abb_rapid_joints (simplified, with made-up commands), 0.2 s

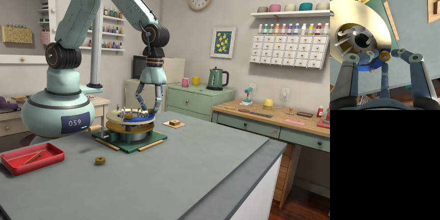R joints -6 26 99 -1 49 -28, 500 57 130, 0 0 -100, 82 58 0, 34, tips 0 -25 146, 22 12 146, -22 12 147. Torso joints 310. Base. Camera 1036 -553 334, -59 76 -25, 78 63 7
MoveAbsJ [-6.5,26.2,99.2,-0.8,49.2,-28.1], v10, fine, tool0;
g_MoveTo 34.2;
Set_thumb [0.0,-25.3,146.3];
Set_index [21.5,12.3,146.4];
Set_middle [-22.1,12.3,146.5];
Set_torso [309.6];
Set_base [0.0,0.0,0.0];

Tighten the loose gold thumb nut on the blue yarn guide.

MoveAbsJ [-6.4,26.5,99.8,-0.7,48.1,-28.5], v30, fine, tool0;
Set_thumb [0.0,-25.4,146.3];
Set_index [21.6,12.1,146.5];
Set_middle [-22.2,12.3,146.5];
Set_base [-0.1,0.0,0.0];
